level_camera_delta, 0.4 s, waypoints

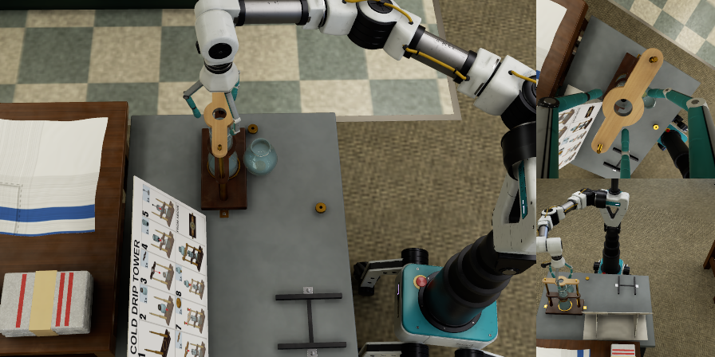R -73 1319 814, 0 100 0, 100 0 3, 95, tips 0 -55 199, 47 26 199, -46 26 199. Camera 1614, 3 90 44, 100 -3 0

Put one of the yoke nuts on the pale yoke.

R501491499500500500499t500502501i501500500m500501501
